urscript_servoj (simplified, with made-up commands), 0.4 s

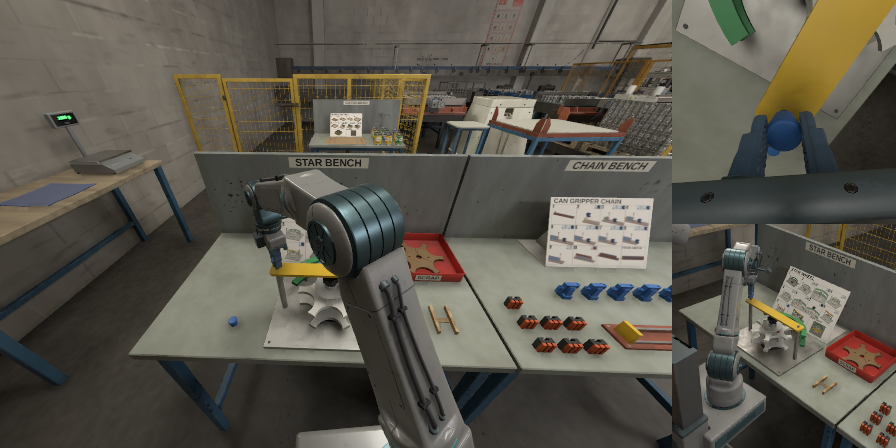R joints -31 27 1 83 0 69 93, 524 291 218, 0 1 -100, -87 -49 0, 25. Torso joints 519. Base. Camera 12 144 688, 83 -6 -56, -7 -100 0
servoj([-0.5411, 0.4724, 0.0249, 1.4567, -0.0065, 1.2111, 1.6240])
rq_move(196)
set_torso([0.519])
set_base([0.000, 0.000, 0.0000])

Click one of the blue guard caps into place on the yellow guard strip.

servoj([-0.5241, 0.4798, 0.0486, 1.4708, -0.0184, 1.1897, 1.6329])
rq_move(222)
set_base([0.000, 0.000, -0.0001])
